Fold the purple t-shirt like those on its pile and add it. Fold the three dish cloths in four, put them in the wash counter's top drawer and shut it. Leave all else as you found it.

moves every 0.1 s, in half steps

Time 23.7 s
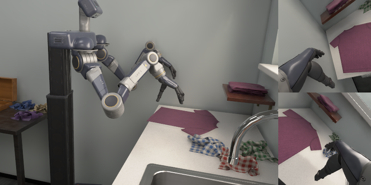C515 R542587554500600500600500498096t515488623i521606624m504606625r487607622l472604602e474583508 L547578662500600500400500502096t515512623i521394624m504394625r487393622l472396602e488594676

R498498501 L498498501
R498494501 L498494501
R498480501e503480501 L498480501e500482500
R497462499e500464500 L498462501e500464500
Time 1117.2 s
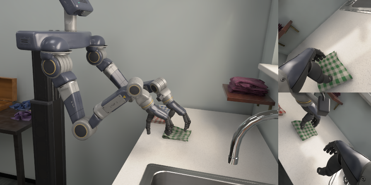C515 R526609503500600501598500518065t515507624i521587626m504586625r488587622l472589609e444609504 L554621544500600500403500525069t515495625i521411626m504411625r487411622l473409609e490596615

L499526503
L496526502
L496520502
L498510501
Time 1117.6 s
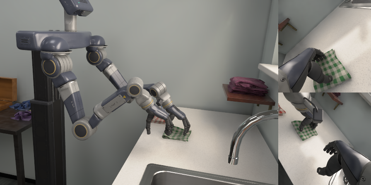C515 R526609503500600501598500518065t515507624i521587626m504586625r488587622l472589609e444609504 L554626544500600500403500525069t515495625i521411626m504411625r487411622l473409609e488598615

hold
hold
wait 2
L498500501
L498502501
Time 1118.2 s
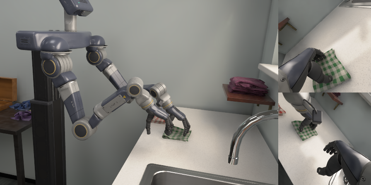C515 R526609503500600501598500518065t515507624i521587626m504586625r488587622l472589609e444609504 L554627544500600500403500525069t515495625i521411626m504411625r487411622l473409609e488598615

L498504501
L498504501
L498504501
hold
hold
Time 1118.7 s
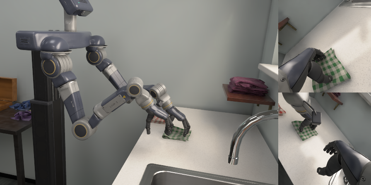C515 R525609503500600501598500518065t515507624i521587626m504586625r488587622l472589609e444609504 L554627544501600500403501525069t515495625i521412626m504412625r487411622l473409609e488598615

hold
L498504501
hold
R498498501 L496504502
Li500500499
L498506501
Lm500499500
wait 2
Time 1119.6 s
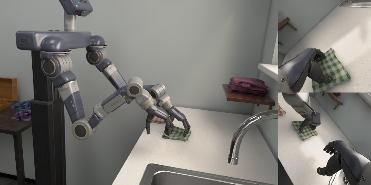C515 R525609503500600501598500518065t515507624i521587626m504586625r488587622l472589609e444609504 L554628544501600500403501525069t515495625i521411625m504412625r487411622l473409609e488598615

Li499500501
L494504505m501499501
L490504507t499500500
L482506513
L474506519i500501500
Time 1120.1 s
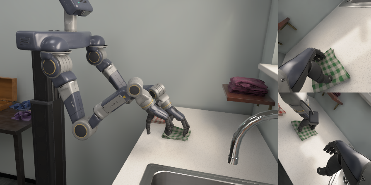C515 R526609503500600501598500518065t515507624i521587626m504586625r488587622l472589609e444609504 L552627545501600499403501525070t515495625i520410625m505410625r487411622l473409609e486599617

L467506523502500504500t500501499
L463506525
L461506526i500502500
L460506524m499501500
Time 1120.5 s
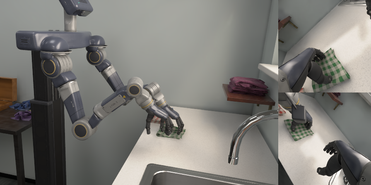C515 R525609503500600501598500518065t515507624i521587626m504586625r488587622l472589609e444609504 L546627550501600500403501525070t515495624i521411625m505410625r487411622l473409609e481604620

L460506524t500500501m499502500
L461506521502500504500
L461506521
L459506520t501500500i501502500
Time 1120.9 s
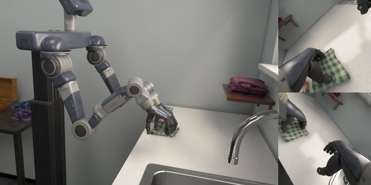C515 R525609503500600501598500518065t515507624i521587626m504586625r488587622l472589609e444609504 L538627554501600500403501525069t514495625i521411625m504411625r487411622l473409609e475608623

L459506520m500502500
L459506520
L460506519
L463504516
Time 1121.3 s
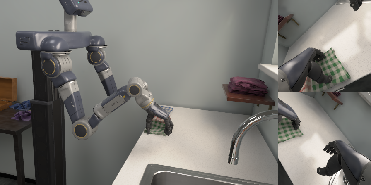C515 R525609503500600501598500518065t515507624i521587626m504586625r488587622l472589609e444609504 L530628558501600500403501525069t515495624i521411625m504411625r487411622l473409609e467611625

L472504511m500502501
L479506508
Li499501501m500501501
hold
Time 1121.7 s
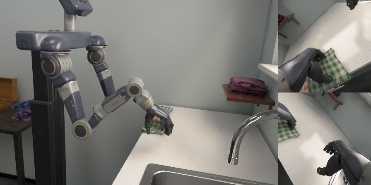C515 R525609503500600501598500518065t515507624i521587626m504586625r488587622l472589609e444609504 L526627559501600500403501525069t515495624i521411625m504411625r487411622l473409609e463613625

hold
Li500501500
hold
L495506503i500501499
L493504504
L491504504502500504500m500502500
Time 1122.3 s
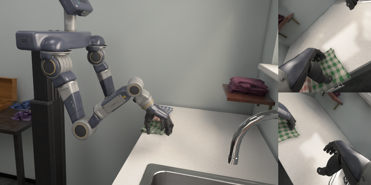C515 R525609503500600501598500518065t515507624i521587626m504586625r488587622l472589609e444609504 L526627559501600500403501525069t515495624i521412625m504411626r487411622l473409609e463613625

hold
L495504503502500504500
hold
Lm500501500
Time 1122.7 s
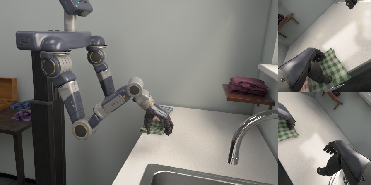C515 R525609503500600501598500518065t515507624i521587626m504586625r488587622l472589609e444609504 L525627560500600500403500525068t515495624i521412625m504412625r487411622l473409609e463613625

L496504502
hold
L496498502i500500501
L496488502
L498476501
L498466501498500501500m500499500
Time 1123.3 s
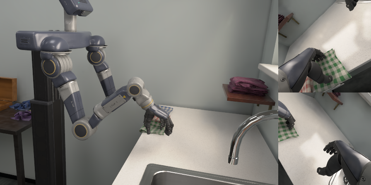C515 R526609503500600501598500518065t515507624i521587626m504586625r488587622l472589609e444609504 L525625560499600501403499525068t515495624i521412626m504413625r487411622l473409609e465612625

L496462502498502496500
L495462504498506492500
L496462506497508490500i500500499
L495462509497510488500
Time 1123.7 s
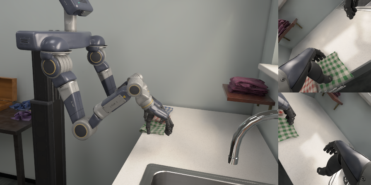C515 R525609503500600501598500518065t515507624i521587626m504586625r488587622l472589609e444609504 L525617560503600499404504528068t515495624i521412626m504412625r487411622l473409609e467611625

L494468510496508491500
L495478507497506495500
L495488504
hold
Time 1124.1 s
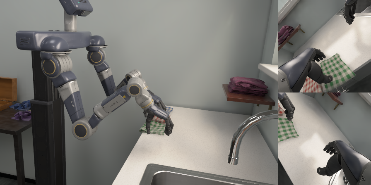C515 R525609503500600501598500518065t515507624i521587626m504586625r488587622l472589609e444609504 L524612562508600497406509533068t515495624i521412625m504412625r487411622l473409609e466612626

L498498501499500498500
hold
hold
hold
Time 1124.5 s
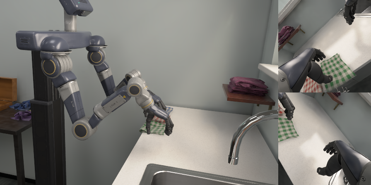C515 R525609503500600501598500518065t515507624i521587626m504586625r488587622l472589609e444609504 L524612562509600497406509533068t515495624i521412625m504412625r487411622l473409609e466612626

B497506500
B489518500
B480531500
B475540500
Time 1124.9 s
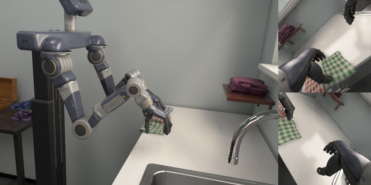C515 R524610509500600501598500518065t515507624i521587626m504586625r488587622l472589609e442609512 L522612568508600497406509533068t515495624i521412625m504412625r487411622l473409609e463612634

R494492514497498499500 B473543500
R498498505 B476538500
B482528500
B491514500
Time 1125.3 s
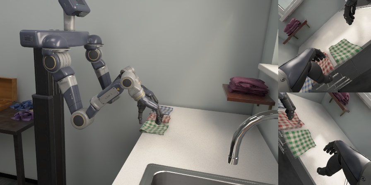C515 R516608532500600499598500519065t515507624i521587626m504586625r488587622l472589609e436609531 L515611590509600496406510533068t515495624i521412625m504412625r487411622l473409609e457612652

hold
hold
hold
hold
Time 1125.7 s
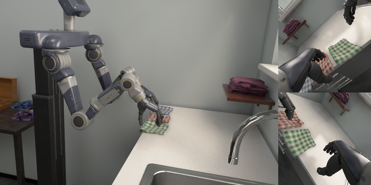C515 R517610529500600501598500519065t515507624i521587626m504586625r488587622l472589609e436609531 L516612587509600497406509533068t515495624i521412625m504412625r487411622l473409609e457612653

hold
hold
hold
hold
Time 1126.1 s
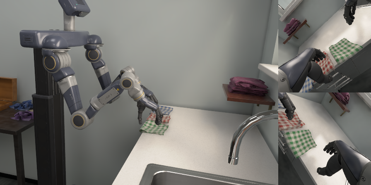C515 R516609531500600500598500519065t515507624i521587626m504586625r488587622l472589609e435609531 L515612589509600496406509533068t515495624i521412625m504412625r487411622l473409609e457612653

hold
L495498504499500498500t500498500i500503500m500502500r500501500l500502500
L492498511497500495500t500490500i500512500m500510500r500510500l500511501
L486502518497498490500t500488500i500513500m500512500r500512500l500513500
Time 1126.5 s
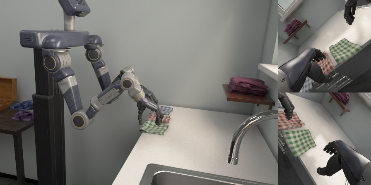C515 R517609530500600500598500519065t515507624i521587626m504586625r488587622l472589609e435609531 L515612590510599496406511533062t515492624i521416625m504415625r487414622l473414609e454613654

L483504524496498487500t500489500i500506500m500511500r500512500
L480506532494498483500t500497500i500504500m500505500r500505500
L477508536494498478500t500498500m500503500r500503500
L476508536493498477500i500501500m500501500
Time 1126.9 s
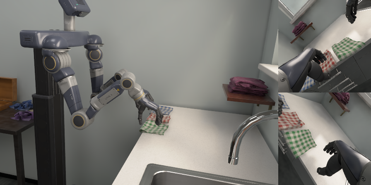C515 R517609531500600500598500519065t515507624i521587626m504586625r488587622l472589609e435609531 L512613596523597492408524530043t515483625i521425625m504425625r487425622l473423609e431618651

L477510536492498475500t499500500e326482436
L477516536492496475500t500495499i500502500m500501500
L477522536492496475500t500499500i500500501m500501500
L481524534491496473500t500499500i500501500m500499500
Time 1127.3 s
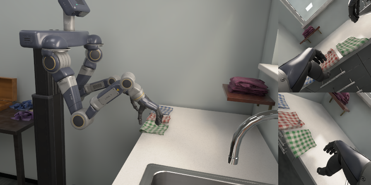C515 R516609530500600500598500519065t515507624i521587626m504586625r488587622l472589609e436609531 L508616603541591487413543527039t515480624i521426625m504427625r487425622l473423609e396610639

L483526533493498472500m500499500
L485530532493498472500
L486534531491498473500
L488542530491498473500
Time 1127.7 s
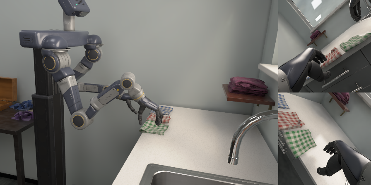C515 R517609530500600500598500519065t515507624i521587626m504586625r488587622l472589609e436609531 L505622610558580483424560523040t515481624i521426625m504426625r487425622l473423609e381601646

L490548529492500470500
L491554527492500470500
L492556524491498473500
L494556521491498473500
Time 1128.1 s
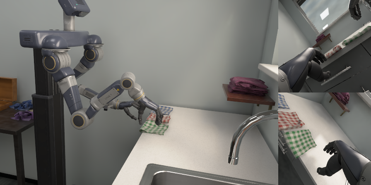C515 R517609531500600500598500519065t515507624i521587626m504586625r488587622l472589609e436609531 L504634615573565478438576518040t515481624i521426625m504426625r487425622l473423609e381600659

L497556517493500472500
L502554513494500474500
L510552511495500480500
L519548506495500485500
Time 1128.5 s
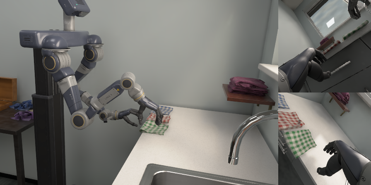C515 R517609530500600500598500519065t515507624i521587626m504586625r488587622l472589609e436609531 L505645618584549476453587514040t515481624i521426625m504426625r487425622l473423609e389605660

L526546503495500485500
L527540500496500487500
L524534499497500490500
L518524500499500494500
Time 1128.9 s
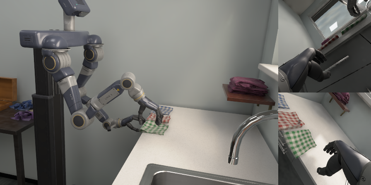C515 R517609530500600500598500519065t515507624i521587626m504586625r488587622l472589609e436609531 L511654619588539474462592511040t515481624i521426625m504426625r487425622l473423609e400612657

L511514499498500496500
L504506500499500498500
L500502500
hold
hold
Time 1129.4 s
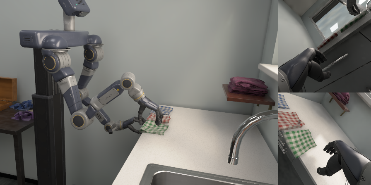C515 R517609530500600500598500519065t515507624i521587626m504586625r488587622l472589609e436609531 L513656618589538474464593511040t515481624i521426625m504426625r487425622l473423609e404613656

L505500497
L513504496499498498500
L522506494498498496500
L527506491500498496500
